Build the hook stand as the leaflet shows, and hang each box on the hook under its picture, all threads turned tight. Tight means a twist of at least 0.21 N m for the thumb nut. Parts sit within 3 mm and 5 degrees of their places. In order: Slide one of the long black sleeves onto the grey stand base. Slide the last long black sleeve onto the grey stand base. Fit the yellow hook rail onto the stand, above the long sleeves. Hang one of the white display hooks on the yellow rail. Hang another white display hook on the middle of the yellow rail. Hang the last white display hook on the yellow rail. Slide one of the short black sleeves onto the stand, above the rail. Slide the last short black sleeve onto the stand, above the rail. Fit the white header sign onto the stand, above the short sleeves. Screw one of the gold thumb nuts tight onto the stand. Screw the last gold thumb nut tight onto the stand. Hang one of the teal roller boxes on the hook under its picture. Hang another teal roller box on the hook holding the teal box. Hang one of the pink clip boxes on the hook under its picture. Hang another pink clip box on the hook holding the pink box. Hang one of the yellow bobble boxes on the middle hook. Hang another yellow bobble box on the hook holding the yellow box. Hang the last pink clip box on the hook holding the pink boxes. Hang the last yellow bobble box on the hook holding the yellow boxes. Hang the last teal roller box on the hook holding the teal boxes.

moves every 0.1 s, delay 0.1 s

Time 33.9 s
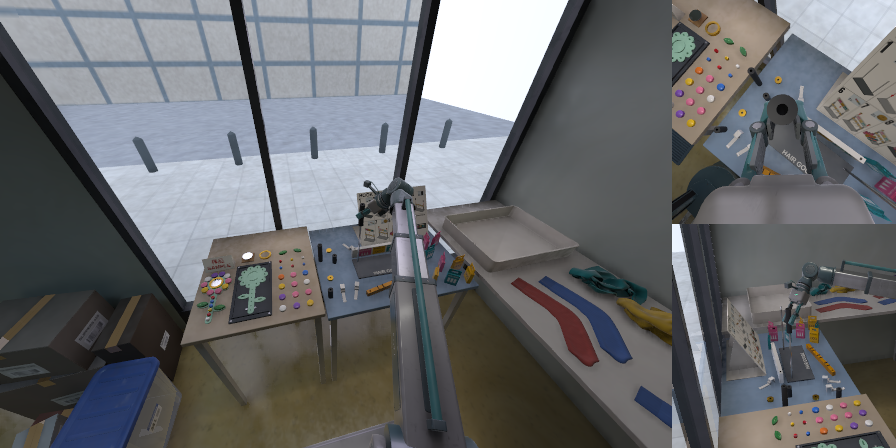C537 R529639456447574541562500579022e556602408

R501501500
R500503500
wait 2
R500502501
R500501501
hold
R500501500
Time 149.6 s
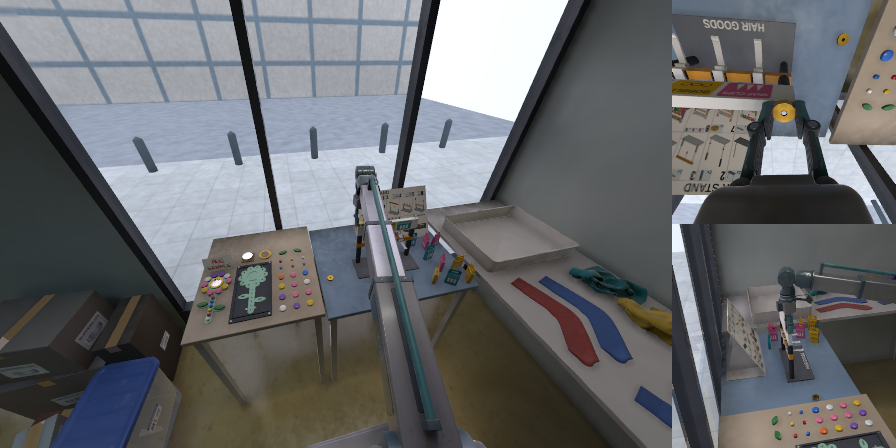C537 R529649456500600500405500470027e530597431

R500500500500432500500
R500500500500425500500
R500500500500422500500
R500500500500422500500
R500500500500422500500
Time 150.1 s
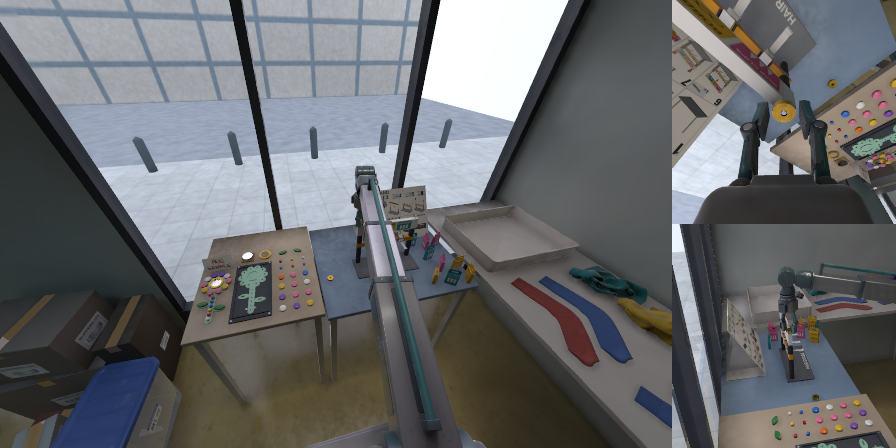C537 R529649456500600500460500408039e530597431

R500500500500422500500
R500500500500421500500
R500500500500421500500
R500500500500422500500
R500500500500422500500
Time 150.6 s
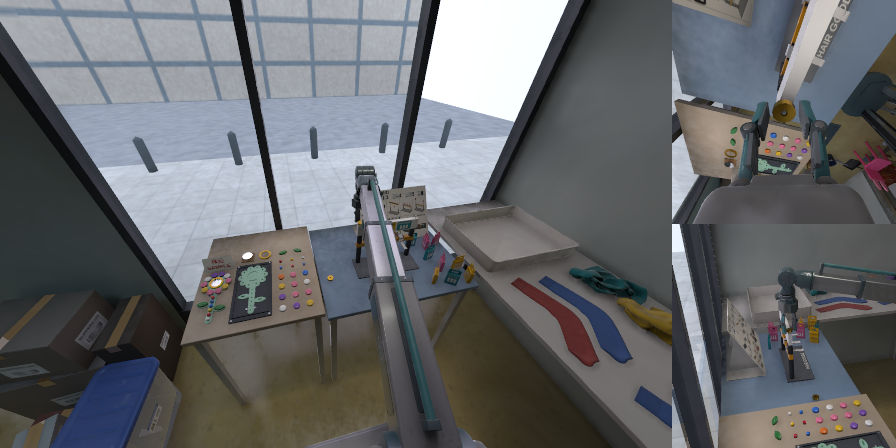C537 R529649456500600500564500423039e530597431

R500500500500422500500
R500500500500422500500
R500500500500422500500
R500500500500422500500
R500500500500421500500
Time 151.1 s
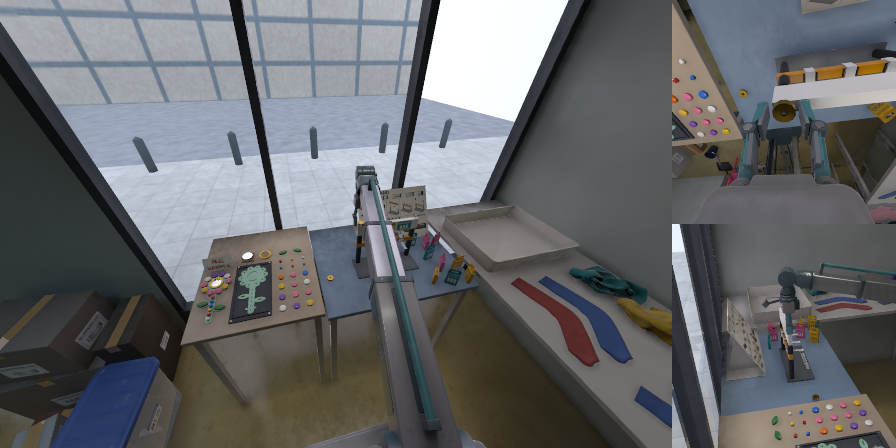C537 R529649456500600500597500523039e530597431

R500500500500421499500
R500500500500422499500
R500500500500422500500
R500500500500422500500
R501500500500422500500
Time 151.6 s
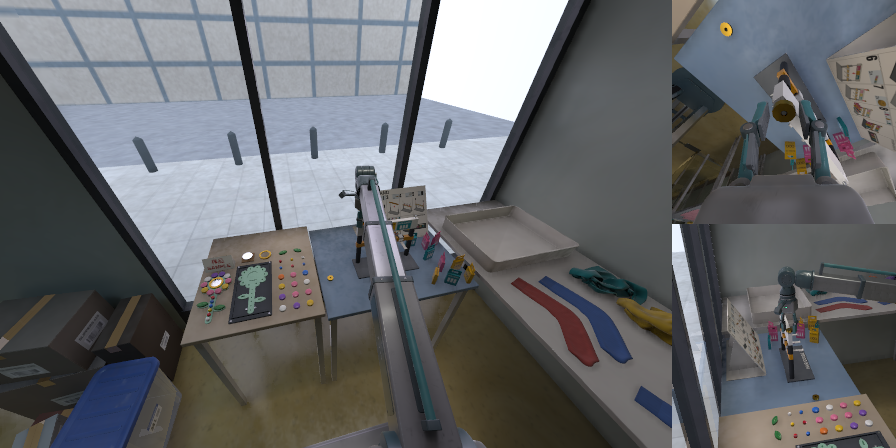C537 R529649456500600500523500597039e530597431

R500500500500422500500
R500500500500421500500
R500500500500421500500
R500500500500430500461
R500500500500471500500
